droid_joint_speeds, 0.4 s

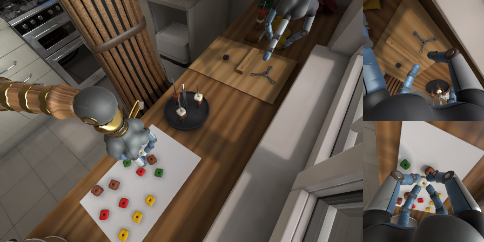R joints 64 58 -105 98 56 -81 57, 615 -317 94, 0 0 -100, 97 -26 1, 26, tips 0 -23 177, 23 0 177, 0 23 178, -23 0 178. L joints 57 83 -111 95 80 -69 -127, 675 366 198, 0 0 -100, 98 20 0, 36, tips 0 28 179, 146 0 157, 0 -28 179, -146 0 157. Torso joints 527. Camera 904 -294 637, -44 26 -86, 66 74 -11

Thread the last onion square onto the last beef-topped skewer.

[-0.09, -0.11, 0.04, 0.44, -0.13, -0.30, 0.83, 0.94, 0.000, 0.000, 0.000, 0.000, 0.000, 0.000, 0.000, 0.000, 0.000, 0.000, 0.000, 0.000, 0.00, 0.00, 0.00, 0.00, 0.00, 0.00, 0.00, 0.82, 0.000, 0.000, 0.000, 0.000, 0.000, 0.000, 0.000, 0.000, 0.000, 0.000, 0.000, 0.000, -0.001]
